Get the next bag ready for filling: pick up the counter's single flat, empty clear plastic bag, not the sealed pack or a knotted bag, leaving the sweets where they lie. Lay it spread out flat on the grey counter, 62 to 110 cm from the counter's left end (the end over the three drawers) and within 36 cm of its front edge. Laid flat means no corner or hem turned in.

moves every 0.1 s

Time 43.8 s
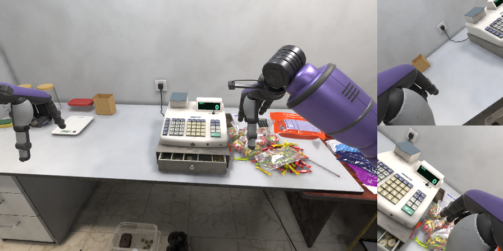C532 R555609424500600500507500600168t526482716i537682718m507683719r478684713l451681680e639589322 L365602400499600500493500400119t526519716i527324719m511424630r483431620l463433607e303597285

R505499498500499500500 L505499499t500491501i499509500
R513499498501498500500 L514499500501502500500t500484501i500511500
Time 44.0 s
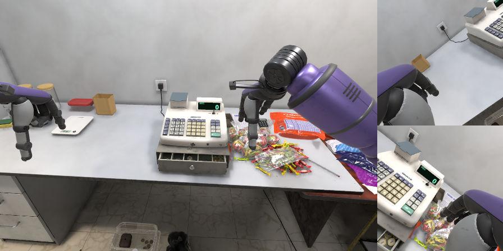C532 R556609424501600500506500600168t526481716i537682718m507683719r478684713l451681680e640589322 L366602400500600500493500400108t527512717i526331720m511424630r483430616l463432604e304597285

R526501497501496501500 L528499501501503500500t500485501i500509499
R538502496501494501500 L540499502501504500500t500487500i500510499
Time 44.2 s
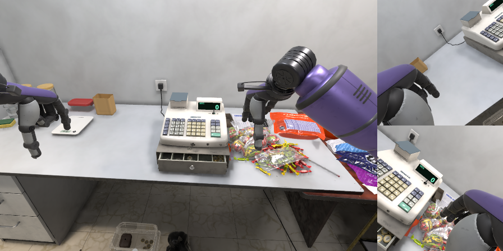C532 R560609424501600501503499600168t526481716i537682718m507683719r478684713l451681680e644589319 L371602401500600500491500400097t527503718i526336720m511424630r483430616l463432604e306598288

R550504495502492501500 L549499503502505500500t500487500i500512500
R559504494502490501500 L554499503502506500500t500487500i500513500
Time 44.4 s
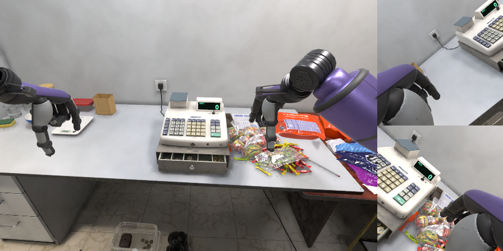C532 R573611423501600503495497600168t526481716i537682718m507683719r478684713l451681680e653591313 L384602402499600501486501401081t527493718i526346719m511424630r483430616l463432604e310600294

R565505493502490502500e544505462 L555498503502506499500t500488500i500513500
R567505493502490502500e543502460 L555499503502506498500t500489500i500512500
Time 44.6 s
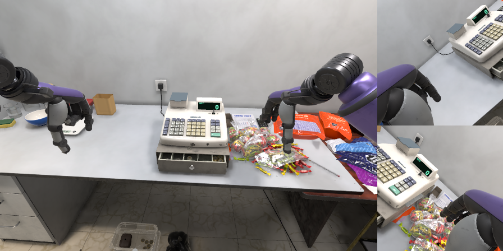C532 R587612422500600505486495599168t526481716i537682718m507683719r478684713l451681680e663592304 L395602403500600502482502402069t527485718i526355719m511424630r483430616l463432604e316602301

R567506492502490502500 L555500503502506498500t500489500i500512500
R567507491502490501500 L555500503502506498500t500490500i500512500
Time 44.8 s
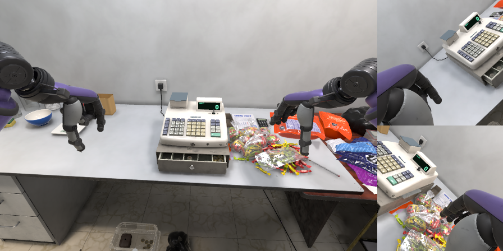C532 R601613421498600507477493597168t526481716i537682718m507683719r478684713l451681680e673592294 L407602404500600503478503403058t527478718i526363719m511424630r483430616l463432604e322603307

R567508490502490501500 L555498504503506498500t500490500i500512500
R566509489502490501500 L555499503503506498500t500490500i500510500
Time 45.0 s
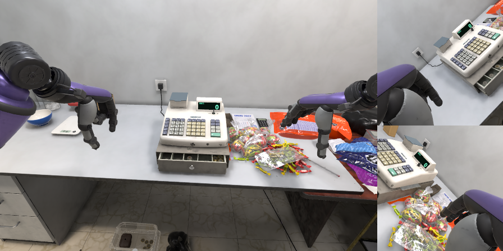C532 R614615419497600508469491595168t526481716i537682718m507683719r478684713l451681680e681591284 L419602405501600504474505404048t527471718i527370719m511424630r483430616l463432604e329604313

R566509489502490501500 L554500503503506498500t500490500i500505500
R566510489502491501500 L554500503502506498500t500502500i500501500
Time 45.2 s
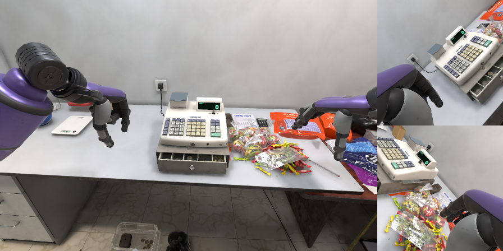C532 R628617417495599510460489591168t526481716i537682718m507683719r478684713l451681680e687591275 L431602406501600506470506405041t527466718i527373719m511424630r483430616l463432604e336605319

R565512488501491501500 L554499504502506498500t500494499i500510499m500500498r500499497l500500498
R565513486501490501500 L555499504503506498500t500496500i500502500m500500501r500500499l501500500
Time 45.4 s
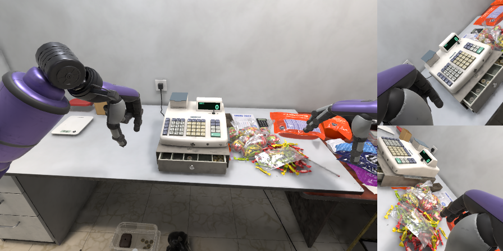C532 R638619415494599511455487588168t526481716i537682718m507683719r478684713l451681680e691590268 L440602407502600506467506406041t527467717i527375719m511424629r483430615l463432604e344605324

R564513486501490501500 L555500504503505498500t500493500i500504500m500500501
R563514486501491501500e501500497 L555501503503505497500t500498500i500497500r500500501
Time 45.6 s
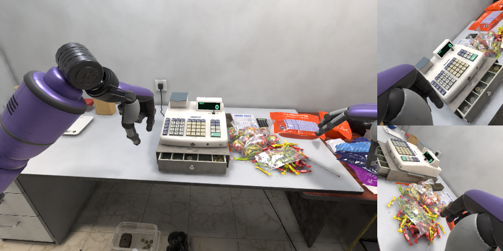C532 R655622412491599514445483582168t526481716i537682718m507683719r478684713l451681680e693590262 L454602408502600507462507408034t527461717i527377719m511424630r483430615l463432604e352606329

R557514486500492500500e498500505 L554501503503506497500i499498500l500500501
R549513487499493499500e495501512 L554502503503506497500i499498500
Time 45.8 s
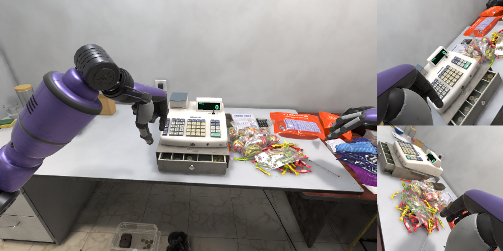C532 R667625409489598515440481578168t526481716i537682718m507683719r478684713l451681680e695589259 L466603409503600508458508410035t527461717i527375719m511424630r483430616l463432604e360606332

R537510490499494499500 L553504504503506498500
R526508493499496499500 L554505503503506498500
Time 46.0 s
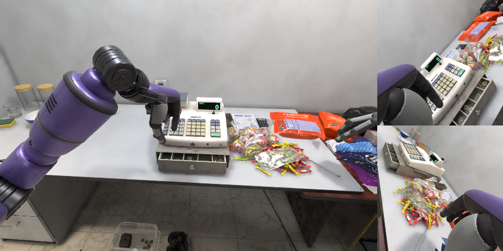C532 R673626408488598515437480575168t526481716i537682718m507683719r478684713l451681680e695589258 L475603410504600508455509411035t527461717i526375719m511424630r483430616l463432604e368606336

R514505495498498499500 L554507503502505497500
R505502497 L553508503502505497500
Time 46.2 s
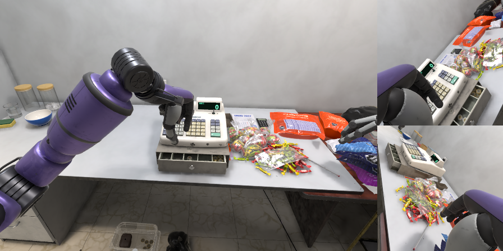C532 R677627407486598515435480574168t526481716i537682718m507683719r478684713l451681680e695590259 L490605411504600508451509413035t527461717i526375719m511424630r483430616l463432604e377606338

L553509503503505497500
L553510503503505497500
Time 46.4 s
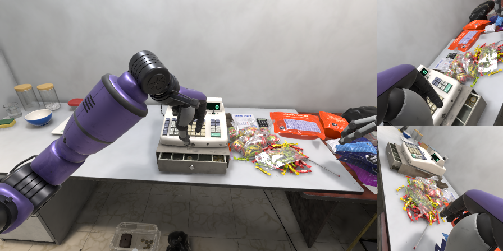C532 R677628407487598514435481574168t526481716i537682718m507683719r478684713l451681680e695589259 L501607412505599509448510415035t527461717i526375719m511424630r483430616l463432604e385606340

L553512502503505497500
L552513503503505498500
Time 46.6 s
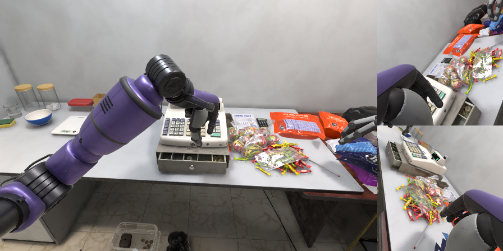C532 R677628407488598513435482574168t526481716i537682718m507683719r478684713l451681680e694589260 L513610413505599509444511418035t527461717i526375719m511424630r483430616l463432604e393606341

L552515503503505497500
L552516503503504497500e531506498
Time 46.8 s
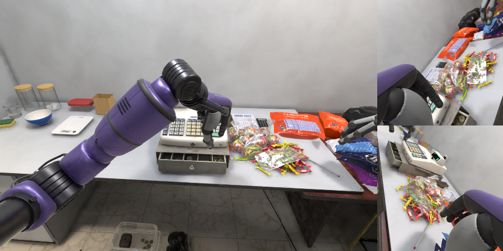C532 R677628407488598513435482574168t526481716i537682718m507683719r478684713l451681680e694589260 L524613414506599509441511420035t527461717i526375719m511424630r483430616l463432604e401606342

L551517502502504497500
R499499498500500500500 L550517502502504497500
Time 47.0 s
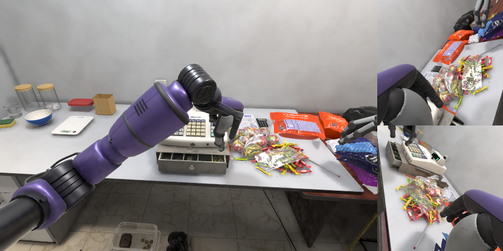C532 R677628407488598513435482574168t526481716i537682718m507683719r478684713l451681680e695589260 L536617414506599509438510422035t527461717i526375719m511424630r483430616l463432604e409605342

L550520502502504497500
R500499499 L550522502503504497500
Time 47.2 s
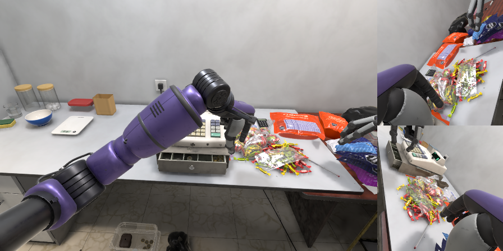C532 R677628407489598513435483574168t526481716i537682718m507683719r478684713l451681680e695589259 L547621415506599508435510424035t527461717i526375719m511424630r483430616l463432604e417604342

L548521502503504496500e527504495
L545520502503504496500e516490502
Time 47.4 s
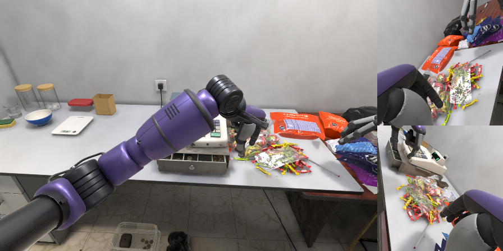C532 R677628407489598513435483574168t526481716i537682718m507683719r478684713l451681680e694589260 L555624415506599508433510426035t527461717i526375719m511424630r483430616l463432605e424603342

L536516502503503496500e507481507
L526511501502502496500e503483506
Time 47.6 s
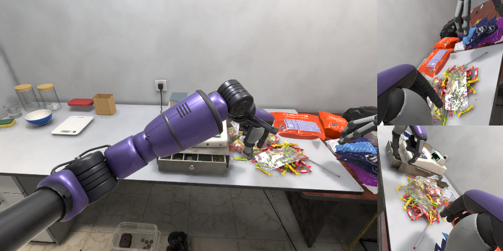C532 R677628407489598513435482574168t526481716i537682718m507683719r478684713l451681680e694589259 L565629416506599509431511428035t527461717i526375719m511424630r483430616l463432605e427597343

L514506501502501496500e499493503
L504502501e496502500
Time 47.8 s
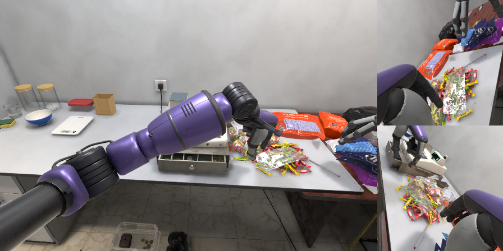C532 R677628407488598513435482574168t526481716i537682718m507683719r478684713l451681680e694589260 L568630416507599510430512429035t527461717i526375719m511424630r483430616l463432605e428594345

hold
hold
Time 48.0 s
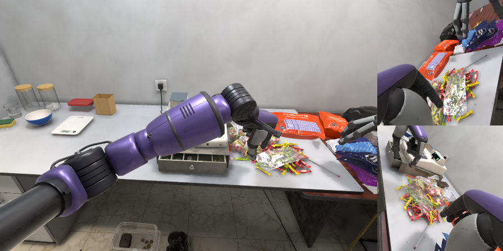C532 R677628407488598513435483574168t526481716i537682718m507683719r478684713l451681680e694589260 L568630416509599510431514429035t527461717i526375719m511424630r483430616l463432605e427594345

R500499498
hold
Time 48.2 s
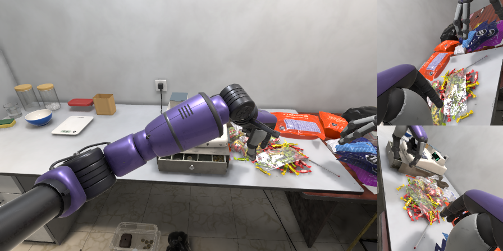C532 R677628407488598513435483574168t526481716i537682718m507683719r478684713l451681680e694589260 L568630416510599510431514429035t527461717i526375719m511424630r483430616l463432605e426595345

hold
R500499497
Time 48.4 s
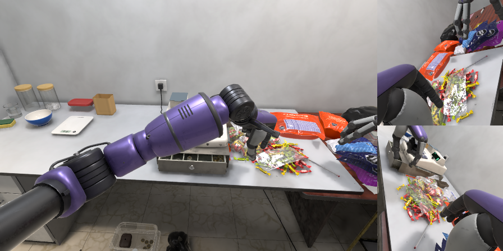C532 R677628407488598513435483574168t526481716i537682718m507683719r478684713l451681680e694589260 L568630416510599510431514429035t527461717i526375719m511424630r483430616l463432605e426595345

hold
hold
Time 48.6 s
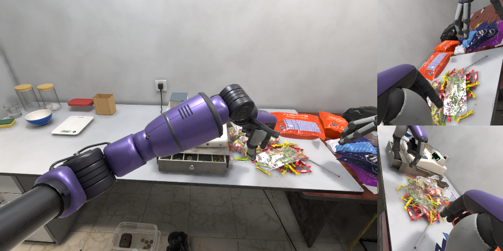C532 R677628406488598513435483574168t526481716i537682718m507683719r478684713l451681680e695589259 L568630416510599510431514429035t527461717i526375719m511424630r483430616l463432605e426595345

L501500498
L506505500499498501500e510491501
